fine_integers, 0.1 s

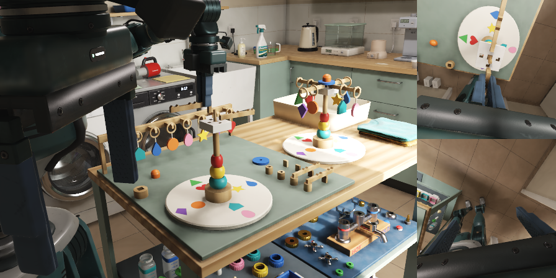R 339 -271 1237, 0 0 -100, 0 -100 0, 110. L 260 378 1145, -3 -4 -100, 76 -65 0, 7. Base. Camera 488 -490 1372, -23 91 -34, 97 23 -5
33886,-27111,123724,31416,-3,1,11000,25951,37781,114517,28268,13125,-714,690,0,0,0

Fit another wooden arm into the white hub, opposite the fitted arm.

33928,-27102,123694,31418,-8,-2,11000,25939,37809,114335,28265,13094,-703,0,-23,10,5
